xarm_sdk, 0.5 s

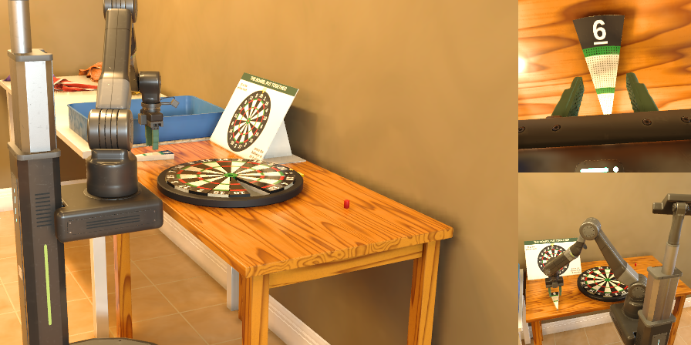R 346 449 56, 0 -1 -100, 0 -100 1, 54. Base. Camera -535 -2010 700, 45 85 -28, 88 -47 2
arm.set_servo_cartesian([346.4, 449.3, 55.6, 179.6, 0.0, 0.2])
arm.set_gripper_position(418)
base.move(0.0, 0.0, 0.0)

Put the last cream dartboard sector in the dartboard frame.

arm.set_servo_cartesian([345.6, 450.4, 51.9, 180.0, 0.0, 0.1])
base.move(-0.3, 0.0, 0.0)
